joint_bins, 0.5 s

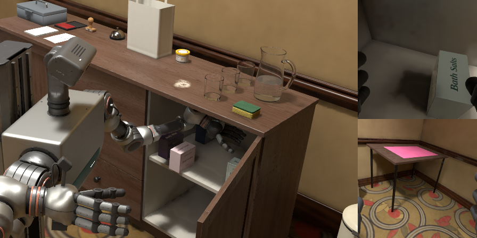R joints -7 64 72 120 -79 72 -107, 391 -473 609, 94 33 -9, 34 -91 25, 126, tips 0 -75 145, 23 74 147, 0 74 147, -23 74 147. L joints 6 42 40 60 -93 66 -163, 558 712 149, 89 -20 -42, -22 -98 0, 117, tips 0 68 145, 23 -66 146, 0 -66 146, -23 -66 146. Torso joints 385. Base. Camera 640 -1293 1240, -15 88 -45, 98 20 7

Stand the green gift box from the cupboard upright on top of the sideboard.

128 128 128 128 128 128 128 255 128 128 128 128 128 128 128 128 128 128 128 128 126 133 97 144 105 132 153 181 128 118 128 128 138 128 128 138 128 128 138 128 128 128 128 128
